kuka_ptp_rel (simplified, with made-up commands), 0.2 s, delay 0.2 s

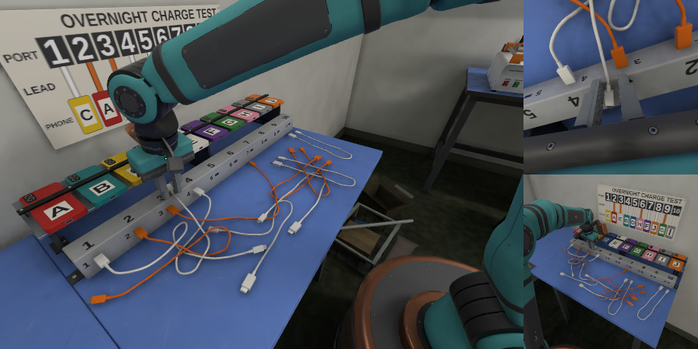R joints 12 10 102 -4 60 29, 749 -157 73, 11 -9 -99, 63 77 0, 20. Camera 526 227 403, 4 -80 -59, -100 -4 -2

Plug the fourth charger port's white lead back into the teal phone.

; hold
